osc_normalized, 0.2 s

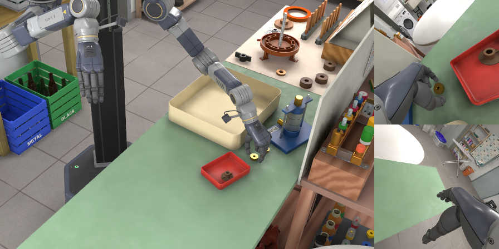R 573 -55 394, 0 0 -100, 100 0 0, 96, tips 15 -12 123, 21 106 124, 4 106 125, -13 107 122, -28 104 102. L 560 495 19, -1 0 -100, -86 -51 1, 26, tips 15 -18 124, 15 -76 126, 6 -43 74, -10 -40 66, -22 -39 60. Base. Camera 1816 -83 1268, -75 19 -64, 21 98 5

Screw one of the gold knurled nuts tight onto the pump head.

[0.000, 0.000, 0.000, 0.000, 0.000, 0.000, -1.00, 0.000, 0.000, 0.000, 0.000, 0.000, 0.000, 0.000, 0.000, 0.000, 0.000, 0.000, 0.000, 0.000, 0.000, 0.000, 0.000, 0.000, 0.000, 0.000, 0.000, 0.000, 0.48, 0.000, -0.015, 0.000, 0.000, 0.018, 0.000, 0.000, 0.000, 0.000, 0.000, 0.000, 0.000, 0.000, 0.000, 0.000, 0.000, 0.000, 0.000]
